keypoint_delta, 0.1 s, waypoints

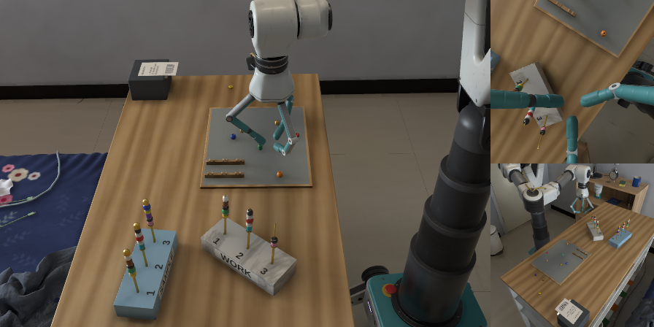R 30 720 851, 0 100 0, 100 0 -3, 24, tips 0 -19 168, 16 9 168, -16 9 168. Base. Camera 1729, -2 66 75, 100 4 0

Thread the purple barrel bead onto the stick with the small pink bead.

R500500589504500500496500504t500500500i500500500m501500500 B500500500
